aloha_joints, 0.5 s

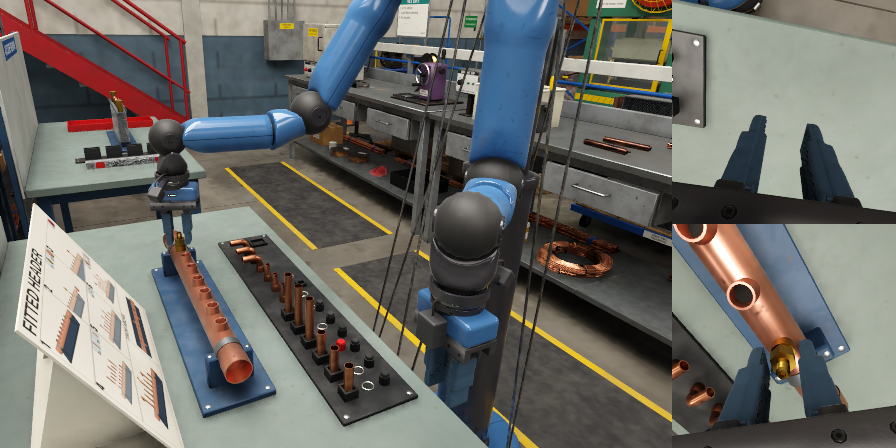R joints -4 26 65 0 -91 110, 590 -177 107, 0 0 -100, 96 -27 0, 28. L joints 45 -2 107 0 -104 -40, 320 456 128, 0 0 -100, -9 100 0, 32. Torso joints 839. Base. Camera 647 860 555, -36 -85 -38, -93 38 2
[0.787, -0.039, 1.863, 0.001, -1.822, -0.699, 0.34, -0.078, 0.459, 1.128, -0.003, -1.589, 1.919, 0.30, 0.839, 0.000, 0.000, 0.000]

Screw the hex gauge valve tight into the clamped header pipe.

[0.787, -0.039, 1.863, 0.001, -1.822, -0.699, 0.34, -0.076, 0.461, 1.127, 0.003, -1.589, 0.814, 0.30, 0.839, 0.000, 0.000, 0.000]
